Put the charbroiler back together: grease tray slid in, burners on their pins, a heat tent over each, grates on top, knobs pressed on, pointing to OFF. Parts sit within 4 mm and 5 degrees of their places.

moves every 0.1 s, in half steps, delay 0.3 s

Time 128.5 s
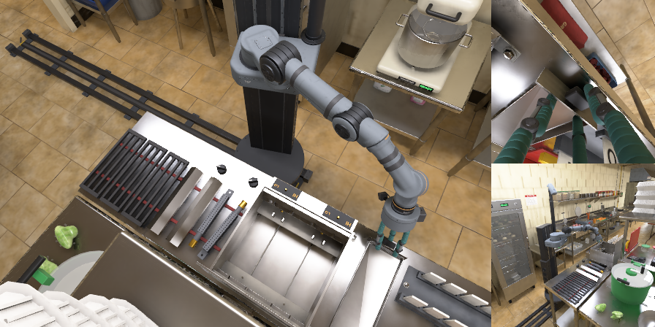C563 R594790310500592461550534579048e558705381

R543466570495498503500
R552476584
R552482587
R554490591
R555492589
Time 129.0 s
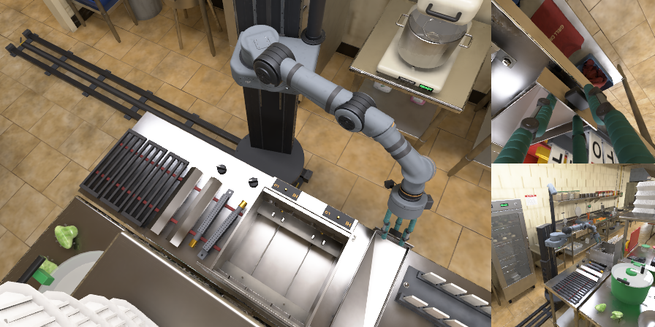C563 R601784321499592460550535579048e559697386

R555494589
R554496591
R556500592495498503500
R555498589
R554498591495498503500
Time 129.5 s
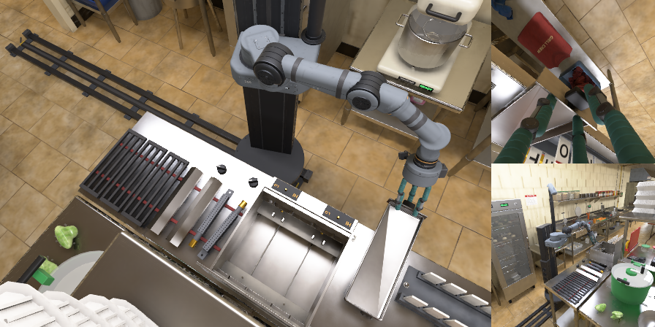C563 R616782345499592460550535579048e568693400

R554498591
R553498592493498502500
R550498592
R539498599
R524496599e516506558
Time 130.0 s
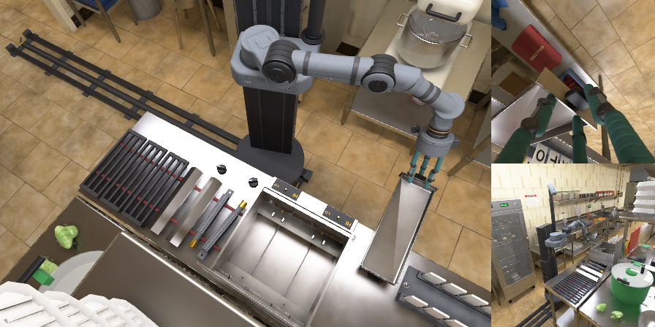C563 R632782370498591460550536579048e580694416

R500496599
R475498597
R448500589
R431496578
R416496565
